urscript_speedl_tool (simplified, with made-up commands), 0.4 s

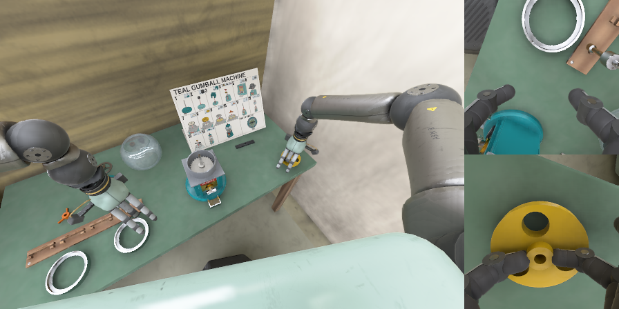R 292 696 507, 0 100 1, -60 1 -80, 19, tips 0 -20 128, 23 78 145, 0 16 130, -23 89 140. L -331 537 197, 0 100 0, -83 0 56, 55, tips 0 38 145, 23 -103 129, 0 -35 146, -23 -102 129. Base. Camera 726, 0 80 60, 100 0 0

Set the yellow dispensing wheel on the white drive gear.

right: speedl(in_tool([-0.068, 0.118, -0.132, 0.00, 0.00, -0.23]), a=5)
right: rq_move(247)
right: set_thumb([0.000, 0.000, 0.000])
right: set_index([0.000, 0.000, 0.000])
right: set_middle([0.000, 0.000, 0.000])
right: set_ring([0.000, 0.000, 0.000])
left: speedl(in_tool([0.000, 0.000, 0.000, 0.00, 0.00, 0.00]), a=5)
left: rq_move(143)
left: set_thumb([0.000, 0.000, 0.000])
left: set_index([0.000, 0.000, 0.000])
left: set_middle([0.000, 0.000, 0.000])
left: set_ring([0.000, 0.000, 0.000])
set_base([0.000, 0.000, 0.000])
